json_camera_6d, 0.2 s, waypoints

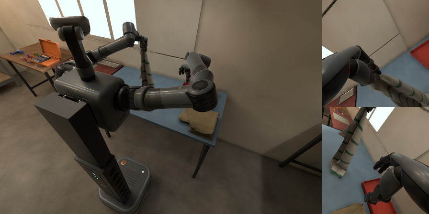R 160 -205 984, -7 59 81, -32 -78 54, 72, tips 17 3 123, 28 91 124, 6 91 124, -17 91 121. L -121 -425 1074, 7 60 80, -42 74 -52, 0, tips 13 -39 123, 23 -47 124, 6 -50 126, -13 -48 121. Base. Camera 965, 1 -71 -70
{"right": {"position": [0.160, -0.205, 0.984], "rotation": [-0.943, 0.223, -0.247, -0.325, -0.779, 0.536], "gripper": 0.072, "thumb": [0.017, 0.003, 0.123], "index": [0.028, 0.091, 0.124], "middle": [0.006, 0.091, 0.124], "ring": [-0.017, 0.091, 0.121]}, "left": {"position": [-0.121, -0.425, 1.074], "rotation": [0.904, 0.301, -0.305, -0.422, 0.744, -0.517], "gripper": 0.000, "thumb": [0.013, -0.039, 0.123], "index": [0.023, -0.047, 0.124], "middle": [0.006, -0.050, 0.126], "ring": [-0.013, -0.048, 0.121]}, "base": [0.000, 0.000, 0.000]}

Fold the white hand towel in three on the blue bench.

{"right": {"position": [0.160, -0.205, 0.984], "rotation": [-0.943, 0.223, -0.247, -0.325, -0.779, 0.536], "gripper": 0.072, "thumb": [0.017, 0.002, 0.123], "index": [0.028, 0.091, 0.124], "middle": [0.006, 0.092, 0.124], "ring": [-0.017, 0.091, 0.121]}, "left": {"position": [-0.121, -0.425, 1.074], "rotation": [0.903, 0.302, -0.305, -0.423, 0.744, -0.517], "gripper": 0.000, "thumb": [0.021, -0.068, 0.110], "index": [0.022, -0.031, 0.116], "middle": [0.006, -0.039, 0.120], "ring": [-0.012, -0.048, 0.121]}, "base": [0.000, 0.000, 0.000]}
